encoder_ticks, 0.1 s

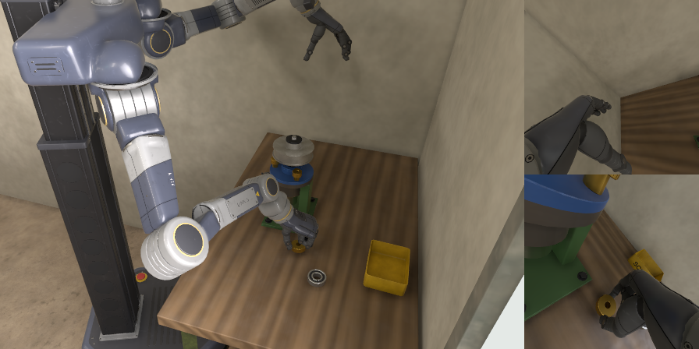R joints 66 54 -117 101 14 -55 64, 460 -197 22, -1 0 -100, 100 0 -1, 21, tips 16 21 124, 15 67 125, 7 46 62, -10 43 56, -22 42 51. L joints 37 95 -63 85 65 -91 43, 582 175 407, 0 0 -100, -100 -1 0, 96, tips 15 12 123, 21 -106 124, 4 -106 125, -13 -107 122, -28 -104 102. Torso joints 580. Base. Camera 248 -970 821, 11 81 -58, 99 -12 2
2797,2664,719,3198,2211,1422,2777,21,16,21,124,15,67,125,7,46,62,-10,43,56,-22,42,51,2473,3128,1336,3017,2792,1009,2536,96,15,12,123,21,-106,124,4,-106,125,-13,-107,122,-28,-104,102,580,0,0,2048

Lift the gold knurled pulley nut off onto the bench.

2798,2658,715,3189,2205,1429,2777,6,17,35,121,17,54,121,7,46,62,-10,43,56,-21,42,51,2473,3128,1335,3017,2792,1009,2536,96,15,12,123,21,-106,124,4,-106,125,-13,-107,122,-28,-104,102,580,0,0,2048
